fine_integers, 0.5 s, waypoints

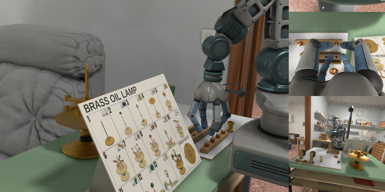R 295 4 92, 0 0 -100, 70 71 0, 38, tips 0 -29 158, 29 0 157, 0 28 157, -28 0 158. Base. Camera -136 1074 498, 52 -81 -26, -84 -55 4
29502,369,9192,11845,29055,30,3829,0,-2880,15754,2862,0,15748,0,2849,15719,-2822,0,15767,0,0,0

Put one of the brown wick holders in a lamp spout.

29563,143,5559,11854,29057,35,2437,0,-2009,15760,2038,0,15752,0,2196,15721,-1999,0,15772,3,1,0
